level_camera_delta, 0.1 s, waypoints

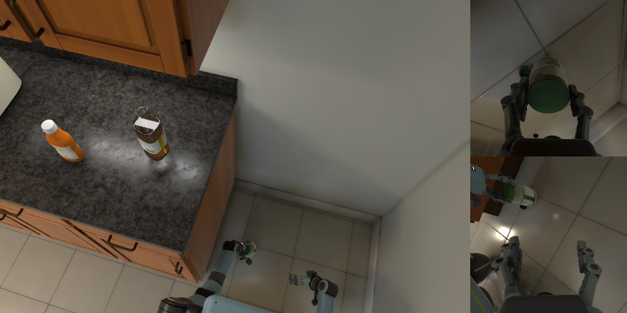R 306 1807 298, -41 82 40, 91 32 27, 94. L 48 1924 455, 32 92 22, 70 -39 61, 69. Camera 2039, 0 88 47, 100 0 0

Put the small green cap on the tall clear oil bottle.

R500499499500500500500 L499498500501500500490
